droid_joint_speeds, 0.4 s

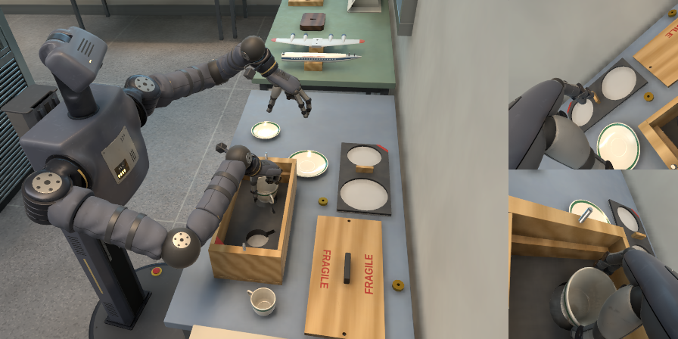R joints 70 1 -81 89 54 -64 26, 464 191 102, 0 0 -100, 47 88 0, 71, tips 15 4 124, 24 90 125, 6 90 125, -10 43 56, -22 42 51. L joints 59 65 -28 115 67 -97 35, 506 343 297, 0 0 -100, -100 0 0, 96, tips 15 12 123, 23 -106 124, 6 -106 125, -10 -40 67, -21 -39 60. Torso joints 675. Base. Camera 788 -762 1054, -26 71 -66, 95 29 -7

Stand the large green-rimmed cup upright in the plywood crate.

[-0.12, 0.00, -0.06, -0.05, -0.11, 0.10, 0.01, 0.41, 0.000, 0.000, 0.000, 0.000, 0.000, 0.000, 0.000, 0.000, 0.000, 0.000, 0.000, 0.000, 0.000, 0.000, 0.000, 0.00, 0.00, 0.00, 0.00, 0.00, 0.00, 0.00, 0.00, 0.000, 0.000, 0.000, 0.000, 0.000, 0.000, 0.000, 0.000, 0.000, 0.000, 0.000, 0.000, 0.000, 0.000, 0.000, 0.000, 0.000, 0.000, 0.000]
